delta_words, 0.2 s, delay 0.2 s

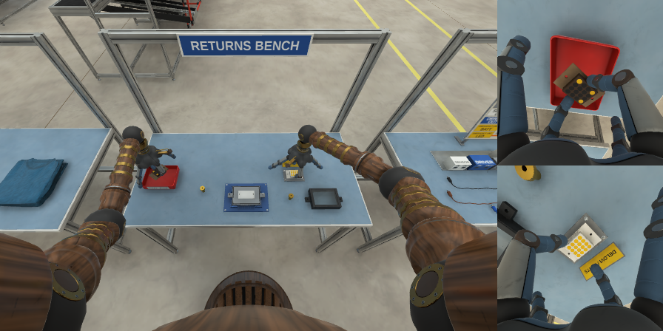R 265 952 623, 0 100 -1, -1 1 100, 68, tips 0 -44 179, 144 0 159, 0 43 179, -140 0 163. L -495 929 597, 0 100 1, 81 1 -58, 41, tips 0 30 178, 115 0 177, 0 -31 178, -117 0 176. Base. Camera 1024, 0 83 56, 100 0 0

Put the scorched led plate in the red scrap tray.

R right 1 up 1 near 1 tipaway 0t500501499i502501498m500500500r498500498 L left 12 down 10 away 1 tipnear 1 ccw 1 close 15t500494497i501500499m500511495r500500500 B500500500
